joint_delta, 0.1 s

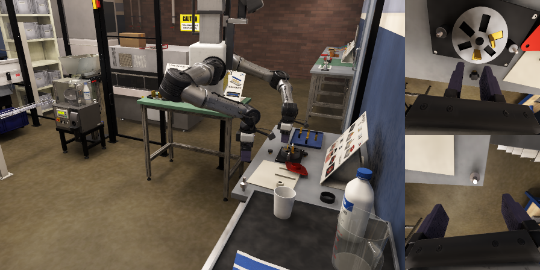R joints 73 106 -100 131 76 -67 27, 246 -493 187, 0 0 -100, 0 -100 0, 94. L joints 73 3 -103 86 74 -75 -105, 443 -87 96, 0 0 -100, -21 -98 0, 30. Torso joints 468. Camera 276 -1651 746, -17 91 -39, 98 19 1

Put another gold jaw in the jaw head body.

R499499498500498502502500 L525551522538519476586500 T501
